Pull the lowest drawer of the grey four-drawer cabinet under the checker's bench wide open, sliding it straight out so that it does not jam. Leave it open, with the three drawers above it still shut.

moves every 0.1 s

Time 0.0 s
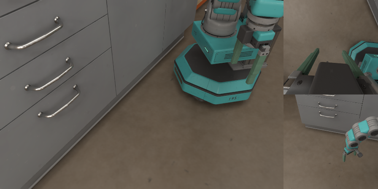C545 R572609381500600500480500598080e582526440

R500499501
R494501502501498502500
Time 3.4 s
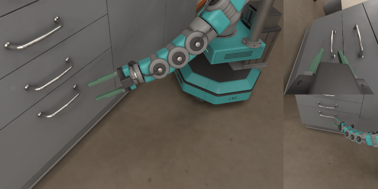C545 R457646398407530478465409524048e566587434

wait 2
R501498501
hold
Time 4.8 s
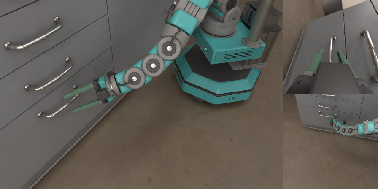C545 R437650387407530478465409524048e539588432

R484504497499499501460
R490501498500499501460
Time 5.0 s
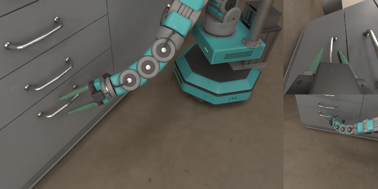C545 R433651386407530478465409524044e534590433

R495499499500499500500
R499499500500500500461
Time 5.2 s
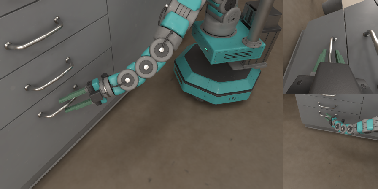C545 R432651386407530477465409524026e533590434

R501499500500500500500
hold
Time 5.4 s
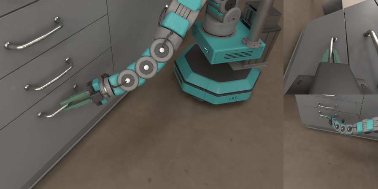C545 R433651386407530477465409523013e533591433

hold
hold
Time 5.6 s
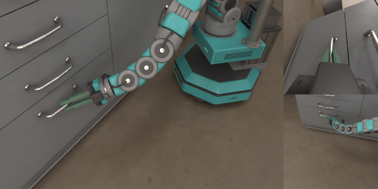C545 R433652386407530477465409524011e533591433

R502497499
R507497496
R515497491
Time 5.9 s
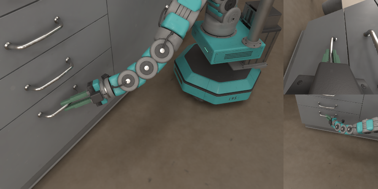C545 R433652386407530478465409524011e533591433

R525497485
R538497477
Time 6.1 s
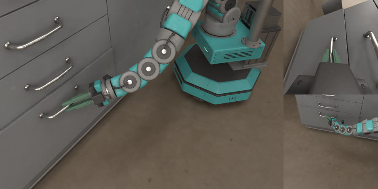C545 R434652385407529478466409524011e535591432

R550497469
R551497468
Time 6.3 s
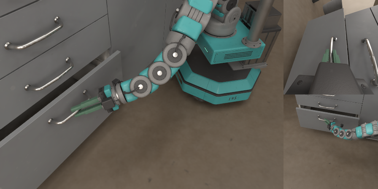C545 R446652377407530479466409524011e544590426

R547497470
R544497472
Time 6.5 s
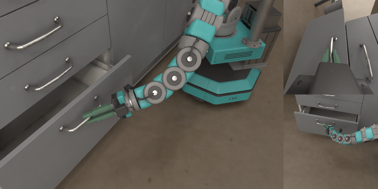C545 R456652371407530479465409524011e551590422

R545497472
R546497472500499500500
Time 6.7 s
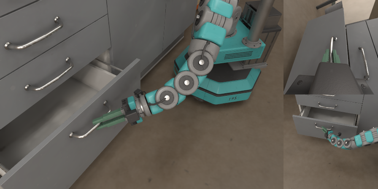C545 R465652365407530479465409524011e557591418

R547497471
R548497471
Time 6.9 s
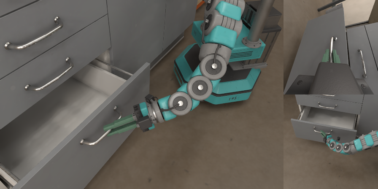C545 R474652358407530480466409525011e564592415

R548497470500499500500
R548497470
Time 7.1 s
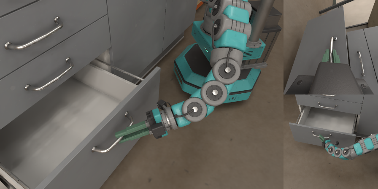C545 R484652352407530480466409525011e570593411

R547497471500499500500
R547497471
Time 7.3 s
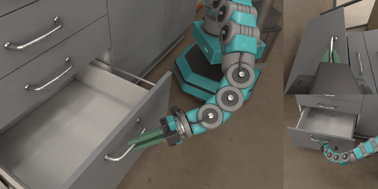C545 R494652345407530481466409525011e575596408

R547497471500499500500
R548497471
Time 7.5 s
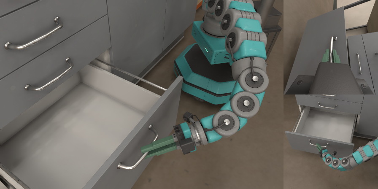C545 R503652339407530481466409525012e580599405

R548497471
R544497473500499500500
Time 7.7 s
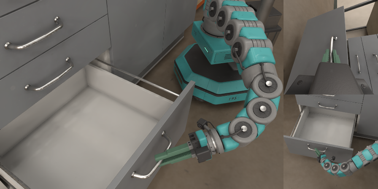C545 R513652333407531482465409525012e585605401

R539497477
R532497481
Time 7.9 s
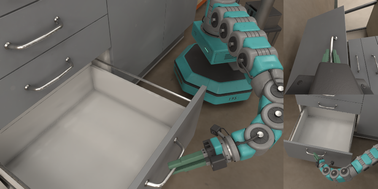C545 R519652328407531482465410525012e590611398

R525497486500499500500
R519497490
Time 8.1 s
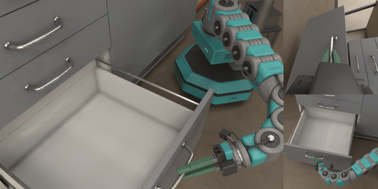C545 R526652324407531482465410525011e594615396

R514497493500500500500
R509497496500501500521
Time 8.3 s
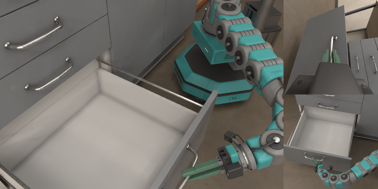C545 R528652323407531483465410525011e597618395

R503498498
R500498500500500500500
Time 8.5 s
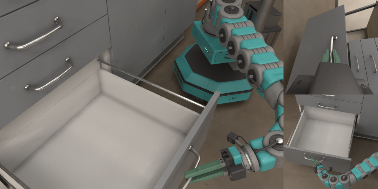C545 R530652322407532483465410525011e599620394

R499498500
hold
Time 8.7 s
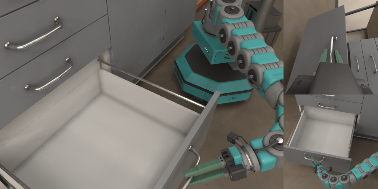C545 R530652321407532483465410525023e599620394

hold
hold
hold
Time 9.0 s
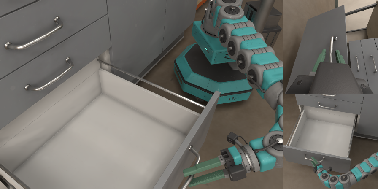C545 R530652321407532483465410525032e599620394

R509494503500500500540
R520489505500500500540
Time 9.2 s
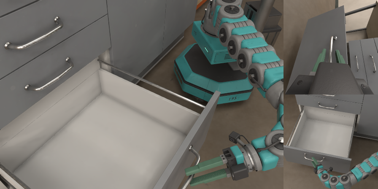C545 R531651322407532483465410525032e599619394

R531481507500500500540
R537477509500500500540
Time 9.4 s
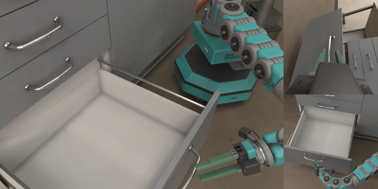C545 R539646323407532483465410525035e603616395

R533476507500500499540
R524479506500501499540
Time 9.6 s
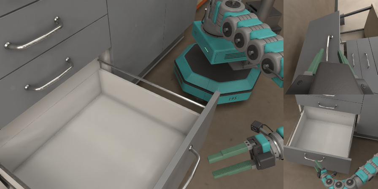C545 R546641324407532483464410525053e607611397

R518483505
R512487503
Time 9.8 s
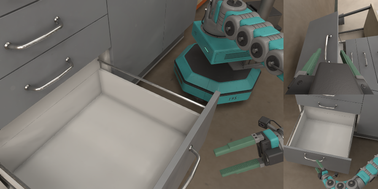C545 R549638325407532483464410525071e610609397

R506493501
hold
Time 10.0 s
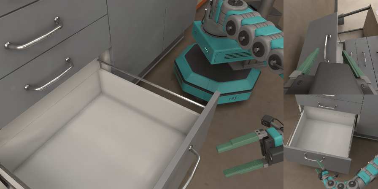C545 R550637325407532483464410525079e611608397

R500499501
hold
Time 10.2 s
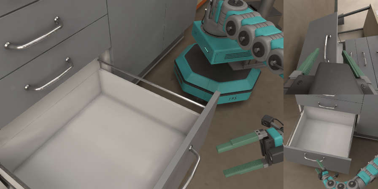C545 R550637325407532483464410525079e611608397

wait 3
R499499501
hold
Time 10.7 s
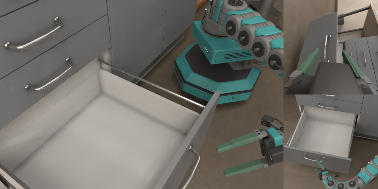C545 R550637325407532484464410525079e611608397

hold
hold
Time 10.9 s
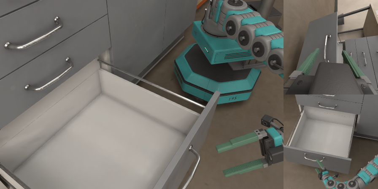C545 R550637325407532483464410525079e611608397

hold
hold
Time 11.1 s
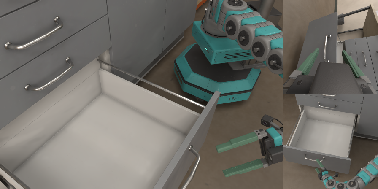C545 R550637325407532484464410525079e611608397

hold
hold
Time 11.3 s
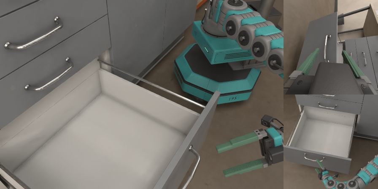C545 R550637325407532484464410525079e611608397

R500499501
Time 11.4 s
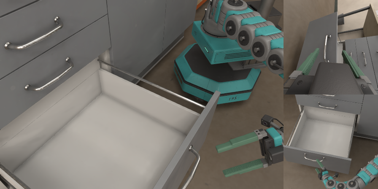C545 R550637325407532484464410525079e611608397

done
